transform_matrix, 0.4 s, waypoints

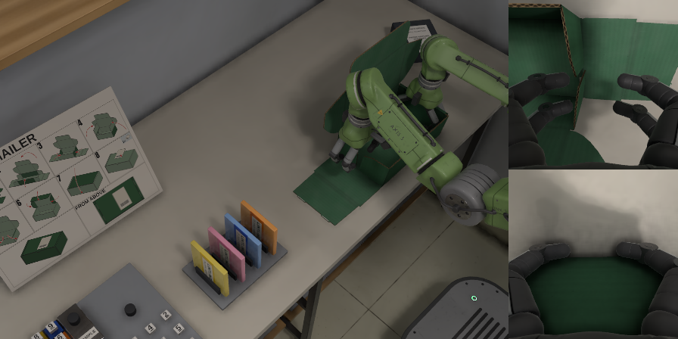R 529 -124 -2, 1 1 -100, -100 -2 -1, 48, tips 19 -32 131, 18 32 130, -18 34 128, -18 -31 128. L 523 155 86, 1 -9 -100, -2 100 -9, 50, tips 18 33 131, 18 -33 130, -18 -32 131, -18 32 131. Base. Camera 23 961 1237, 44 -41 -80, -68 -73 0
right matrix: 0.022 -1.000 0.005 0.529 -1.000 -0.022 0.009 -0.124 -0.009 -0.006 -1.000 -0.002; gripper: 0.048; thumb: 0.019 -0.032 0.131; index: 0.018 0.032 0.130; middle: -0.018 0.034 0.128; ring: -0.018 -0.031 0.128
left matrix: -1.000 -0.020 0.012 0.523 -0.021 0.996 -0.086 0.155 -0.011 -0.086 -0.996 0.086; gripper: 0.050; thumb: 0.018 0.033 0.131; index: 0.018 -0.033 0.130; middle: -0.018 -0.032 0.131; ring: -0.018 0.032 0.131
base: 0.000 0.000 0.000

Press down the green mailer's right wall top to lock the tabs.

right matrix: 0.021 -1.000 -0.002 0.526 -1.000 -0.021 0.002 -0.124 -0.002 0.002 -1.000 -0.013; index: 0.018 0.033 0.131; middle: -0.018 0.031 0.133; ring: -0.018 -0.034 0.132
left matrix: -1.000 0.022 -0.008 0.521 0.024 0.976 -0.219 0.242 0.003 -0.219 -0.976 0.054; gripper: 0.049; index: 0.018 -0.032 0.130; ring: -0.018 0.032 0.130
